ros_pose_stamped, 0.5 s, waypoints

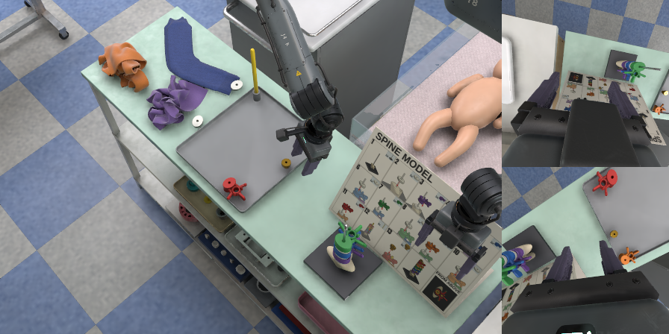R 375 -240 207, 20 -15 -97, -33 -94 8, 52. L 393 182 337, 29 0 -96, 0 -100 0, 94. Base. Camera 949 312 1504, -31 -42 -85, -73 68 -7
right_pose: {position: {x: 0.3746, y: -0.2405, z: 0.2070}, orientation: {x: 0.978, y: -0.165, z: 0.111, w: 0.059}}
right_gripper: {position: 0.0517}
left_pose: {position: {x: 0.3930, y: 0.1815, z: 0.3373}, orientation: {x: 0.989, y: 0.000, z: 0.149, w: 0.001}}
left_gripper: {position: 0.0940}
base: {forward: 0.0000, left: 0.0000, turn_left: 0.000}

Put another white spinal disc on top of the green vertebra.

right_pose: {position: {x: 0.3948, y: -0.4424, z: 0.1851}, orientation: {x: 0.933, y: -0.306, z: 0.158, w: 0.101}}
left_pose: {position: {x: 0.3930, y: 0.1815, z: 0.3372}, orientation: {x: 0.989, y: 0.000, z: 0.148, w: 0.000}}
base: {forward: -0.0001, left: -0.0001, turn_left: 0.000}
